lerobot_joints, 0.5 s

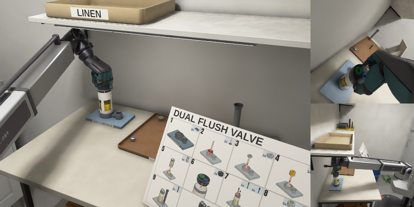R joints -39 102 301 -38 -105 92, 712 396 164, 1 1 -100, 48 -88 0, 30, tips 14 12 122, 15 81 123, 7 32 70, -8 28 64, -17 32 56. Torso joints 508. Base. Camera 119 -657 661, 57 69 -44, 76 -65 -1
{"j1.pos": -39.1, "j2.pos": 101.6, "j3.pos": 301.4, "j4.pos": -37.7, "j5.pos": -105.0, "j6.pos": 91.9, "grip.pos": 32, "thumb_x.pos": 14.5, "thumb_y.pos": 12.1, "thumb_z.pos": 122.1, "index_x.pos": 14.8, "index_y.pos": 80.9, "index_z.pos": 122.9, "middle_x.pos": 6.8, "middle_y.pos": 32.3, "middle_z.pos": 70.0, "ring_x.pos": -7.7, "ring_y.pos": 28.5, "ring_z.pos": 64.1, "little_x.pos": -17.0, "little_y.pos": 31.5, "little_z.pos": 56.4, "t1.pos": 507.9, "forward.pos": 0.0, "left.pos": 0.0, "turn_left.pos": 0.0}

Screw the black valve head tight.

{"j1.pos": -39.1, "j2.pos": 101.5, "j3.pos": 312.3, "j4.pos": -37.8, "j5.pos": -108.2, "j6.pos": 95.7, "grip.pos": 34, "thumb_x.pos": 14.2, "thumb_y.pos": 10.0, "thumb_z.pos": 122.3, "index_x.pos": 14.8, "index_y.pos": 83.1, "index_z.pos": 122.9, "middle_x.pos": 6.8, "middle_y.pos": 32.3, "middle_z.pos": 71.0, "ring_x.pos": -7.7, "ring_y.pos": 27.6, "ring_z.pos": 64.9, "little_x.pos": -16.6, "little_y.pos": 31.5, "little_z.pos": 56.9, "t1.pos": 508.0, "forward.pos": -0.1, "left.pos": 0.1, "turn_left.pos": 0.0}
